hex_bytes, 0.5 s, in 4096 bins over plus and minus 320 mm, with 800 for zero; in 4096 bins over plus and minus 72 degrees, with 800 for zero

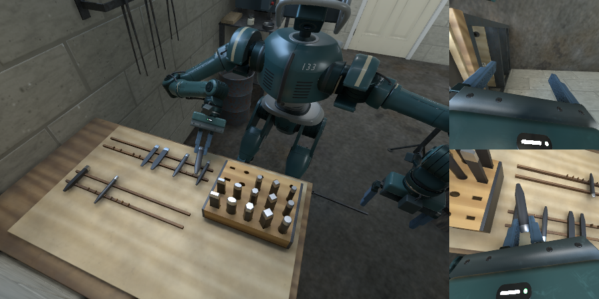R -73 564 508, -25 71 -66, -96 -29 6, 20. L 446 550 279, 0 100 0, 85 0 -53, 110. Base. Camera 664, 1 74 67, 100 -1 0

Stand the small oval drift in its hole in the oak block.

98872F78F8017FF234FF4800800800800800800000800800800
